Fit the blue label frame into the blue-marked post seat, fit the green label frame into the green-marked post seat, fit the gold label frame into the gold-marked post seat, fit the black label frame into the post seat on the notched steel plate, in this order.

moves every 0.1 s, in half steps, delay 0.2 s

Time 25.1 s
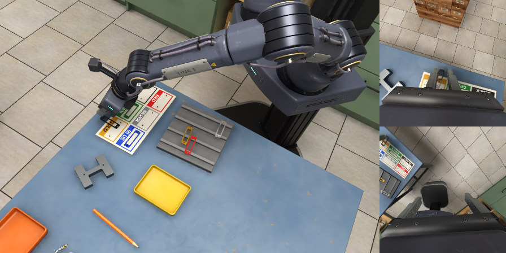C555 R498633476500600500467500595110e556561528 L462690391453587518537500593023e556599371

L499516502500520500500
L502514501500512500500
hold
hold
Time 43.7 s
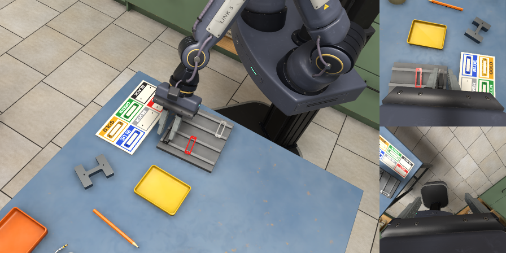C555 R498633476500600500467500595110e555561528 L507691373478587455410500543023e557580433

L503498500
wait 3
L501510498
L501522498
L501524498
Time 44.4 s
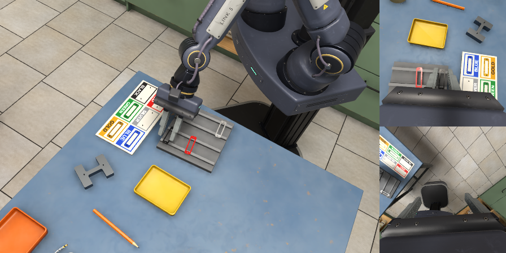C555 R498633476500600500467500595110e556561528 L507691373479587455409500542023e557580433

L503518500
hold
L503502500
hold
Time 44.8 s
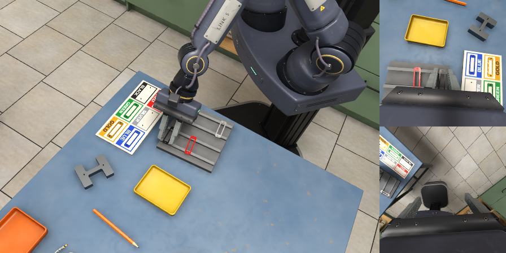C555 R498633476500600500467500595110e556561528 L507696372479587455409500542023e554583433

hold
L502500501500500500489
hold
hold
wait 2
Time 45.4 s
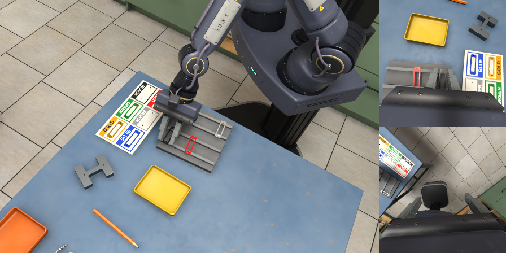C555 R498633476500600500467500595110e556561528 L507696373479587455409500542017e554583433

hold
L501494498
L501486498
L502480501
L502476501
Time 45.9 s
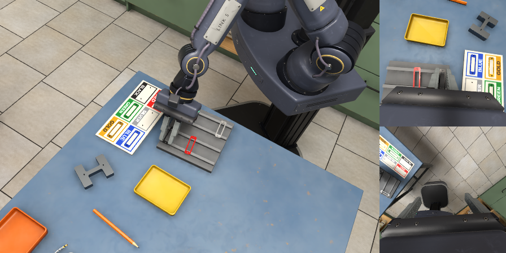C555 R498633476500600500467500595110e556561528 L507695372479587455409500542016e555582433

L503480500
hold
hold
hold
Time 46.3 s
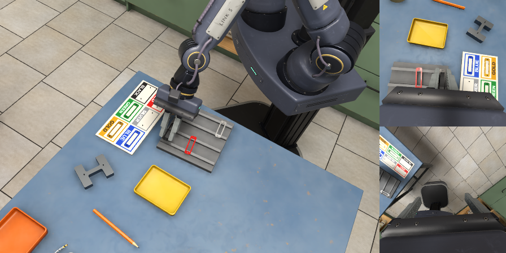C555 R498633476500600500467500595110e556561528 L507691373479587455409500542016e557580433

L485498490500504500500
L465496480500508500500
L438494463500516500500
L414494451500522500500
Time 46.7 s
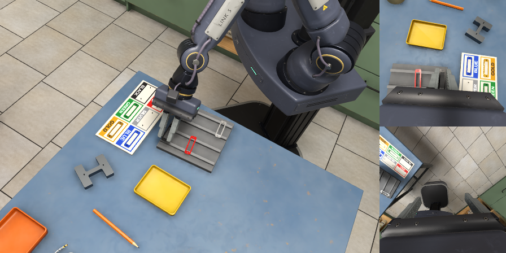C555 R498633476500600500467500595110e556561528 L504691371478587455410500544016e556581430

L403494443500526500500
L403494443499528502500
L401494442500528503500
L400494443502528501500
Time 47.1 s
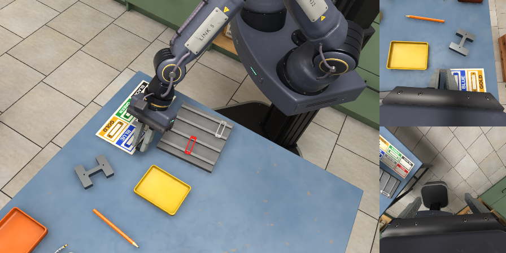C555 R498633476500600500467500595110e556561528 L482690358470587460421501561016e550585414

L404496446500528500500
L410500450499528502500
L432512464500528503500
L456522479500526503500
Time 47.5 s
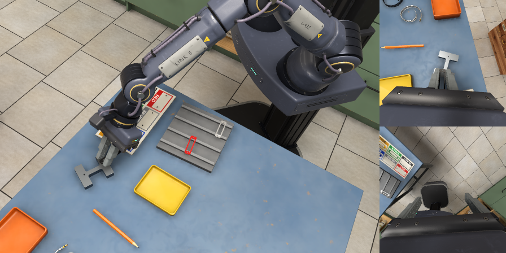C555 R498633476500600500467500595110e556561528 L464690349464587466433501574016e545596396

L480522490500520500500
L494518498500512500500
hold
hold
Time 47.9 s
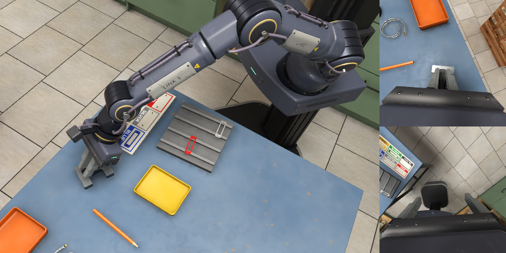C555 R498633476500600500467500595110e556561528 L458694345459587472444500583016e544603388

hold
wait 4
L502502501
L500504503
L502506501
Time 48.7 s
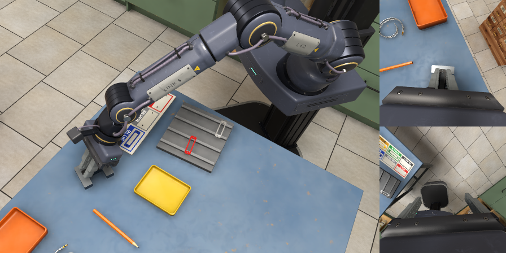C555 R498633476500600500467500595110e556561528 L458695346459587472444500583016e544603388

L502506501
L503506500
L502506501
hold
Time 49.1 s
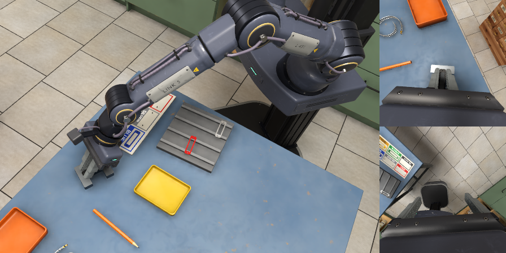C555 R498633476500600500467500595110e556561528 L458697346459587472444500583016e544604388

hold
hold
L502500501500502500510
L502500501500502500507
hold
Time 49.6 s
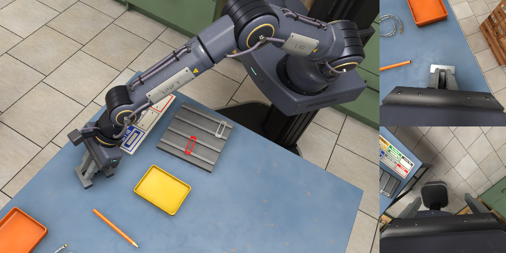C555 R498633476500600500467500595110e556561528 L458697346459587472445500583016e543604388

hold
hold
hold
hold
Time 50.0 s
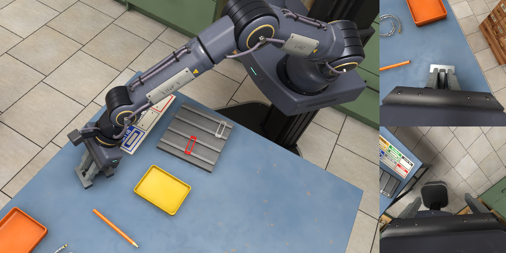C555 R498633476500600500467500595110e556561528 L458697346459587473445500584023e543604388

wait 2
L503480500500500500527
L504458501
L512430511
L525416523
L537416531
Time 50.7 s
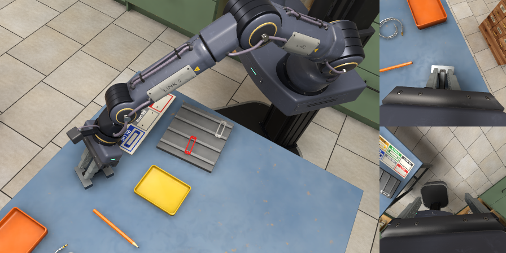C555 R498633476500600500467500595110e556561528 L458692346459587473445500583023e546599389

L543438533
L536458528
L525474520
L511488508
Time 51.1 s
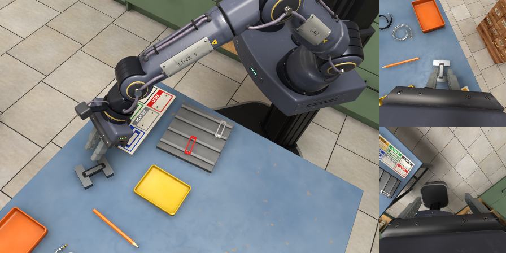C555 R498633476500600500467500595110e556561528 L466677352459587473445500584025e554586393

hold
L503498500
hold
hold
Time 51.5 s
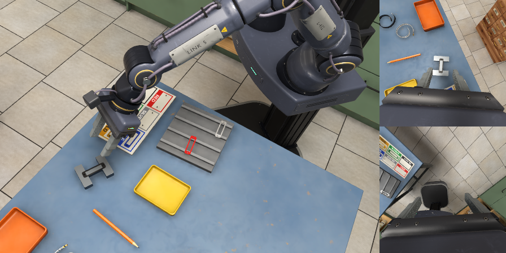C555 R498633476500600500467500595110e556561528 L468675354459587473445500584050e555584394

hold
hold
hold
hold
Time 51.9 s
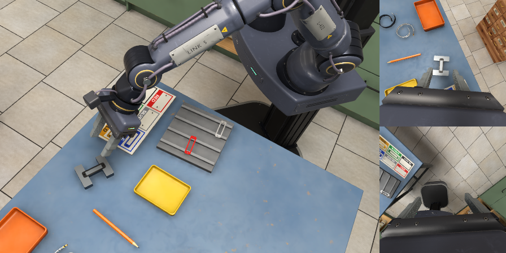C555 R498633476500600500467500595110e556561528 L468675354459587473445500584050e555584394

hold
hold
hold
hold
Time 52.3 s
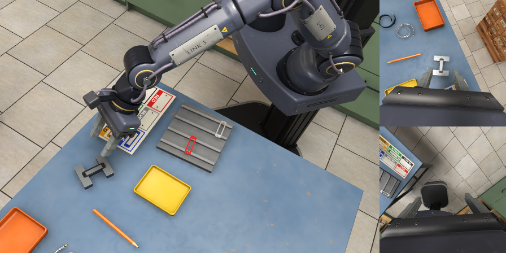C555 R498633476500600500467500595110e556561528 L468675354459587473445500584050e555584394

done
